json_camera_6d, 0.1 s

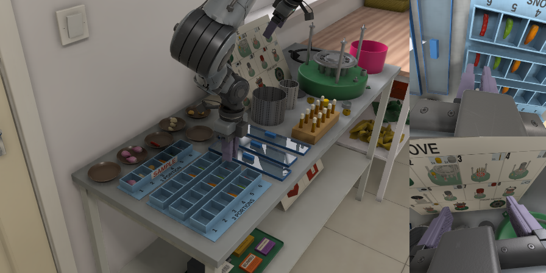R 253 -396 1529, -34 55 76, 53 -55 64, 94. L 71 51 1174, 0 85 53, -60 43 -67, 15. Base. Camera 739, 0 -84 -53
{"right": {"position": [0.253, -0.396, 1.529], "rotation": [-0.774, -0.624, 0.109, 0.534, -0.552, 0.640], "gripper": 0.094}, "left": {"position": [0.071, 0.051, 1.174], "rotation": [0.797, 0.321, -0.512, -0.604, 0.428, -0.672], "gripper": 0.015}, "base": [0.000, 0.000, 0.000]}

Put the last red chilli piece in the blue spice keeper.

{"right": {"position": [0.253, -0.396, 1.529], "rotation": [-0.774, -0.623, 0.109, 0.535, -0.552, 0.640], "gripper": 0.094}, "left": {"position": [0.064, 0.045, 1.176], "rotation": [0.852, 0.277, -0.444, -0.523, 0.458, -0.719], "gripper": 0.016}, "base": [0.000, 0.000, 0.000]}
